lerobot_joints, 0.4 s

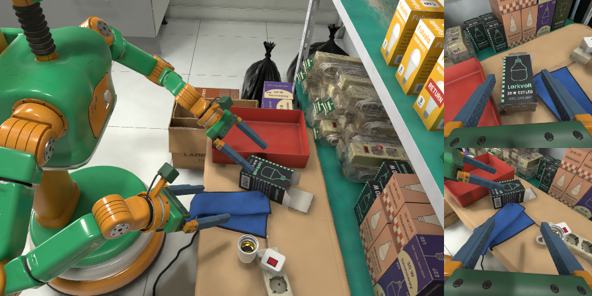R joints -16 59 14 136 72 -53 173, 380 -159 484, 63 54 -56, 65 -76 0, 80. L joints 35 31 -55 113 10 -59 -136, 483 31 432, 78 -34 -52, -40 -92 0, 80. Torso joints 308. Camera 414 -569 1076, -2 70 -72, 100 5 2
{"right_j1.pos": -15.6, "right_j2.pos": 59.1, "right_j3.pos": 14.3, "right_j4.pos": 136.2, "right_j5.pos": 72.5, "right_j6.pos": -52.6, "right_j7.pos": 172.5, "right_grip.pos": 100, "left_j1.pos": 35.4, "left_j2.pos": 30.6, "left_j3.pos": -55.2, "left_j4.pos": 112.9, "left_j5.pos": 9.8, "left_j6.pos": -59.0, "left_j7.pos": -136.3, "left_grip.pos": 100, "t1.pos": 308.0}

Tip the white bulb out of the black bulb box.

{"right_j1.pos": -15.6, "right_j2.pos": 59.0, "right_j3.pos": 14.2, "right_j4.pos": 136.1, "right_j5.pos": 72.4, "right_j6.pos": -52.6, "right_j7.pos": 172.5, "right_grip.pos": 100, "left_j1.pos": 36.8, "left_j2.pos": 25.2, "left_j3.pos": -57.0, "left_j4.pos": 99.3, "left_j5.pos": 8.1, "left_j6.pos": -50.7, "left_j7.pos": -137.2, "left_grip.pos": 100, "t1.pos": 307.9}
